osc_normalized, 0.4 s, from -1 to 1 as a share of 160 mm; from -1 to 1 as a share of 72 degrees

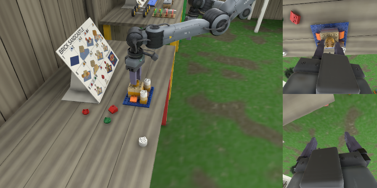R 390 38 110, 0 0 -100, 0 -100 0, 94. L 527 626 98, 0 0 -100, -7 -100 0, 36. Base. Camera 194 1382 660, 29 -73 -62, -93 -37 0

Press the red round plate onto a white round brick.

[0.000, 0.000, 0.000, 0.000, 0.000, 0.000, -1.00, 0.001, -0.001, 0.095, 0.000, 0.000, 0.000, 0.22, 0.000, 0.000, 0.000]
